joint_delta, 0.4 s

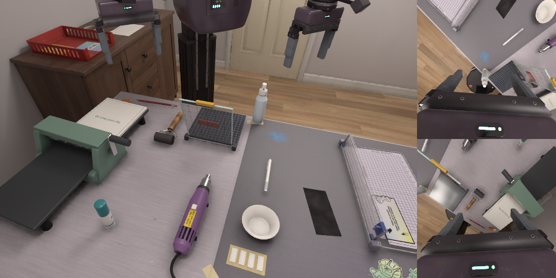R joints -2 136 4 106 -74 44 115, 403 -425 316, 0 0 -100, 0 -100 0, 110. L joints 126 -15 -134 49 -75 60 148, 580 -24 299, 0 0 -100, 0 -100 0, 110. Torso joints 688. Camera 995 -544 564, -64 36 -67, 47 88 2

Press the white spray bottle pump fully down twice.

R500500500500500501500500 L503520529534499469502460
